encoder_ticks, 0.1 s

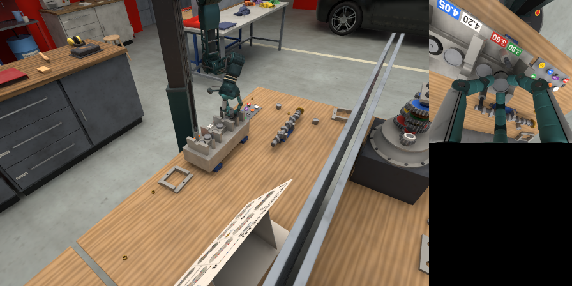R joints 59 -11 130 -32 -100 -126, 164 -229 162, 5 6 -100, 56 82 8, 27, tips 0 -21 152, 19 11 152, -19 11 153. Torso joints 831. Base. Camera 153 -1220 799, -6 76 -65, 100 3 -6
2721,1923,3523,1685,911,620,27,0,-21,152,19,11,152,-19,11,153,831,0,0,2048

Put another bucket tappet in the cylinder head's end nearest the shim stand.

2720,1919,3514,1685,922,628,12,0,-13,149,10,6,148,-8,5,149,831,0,0,2048
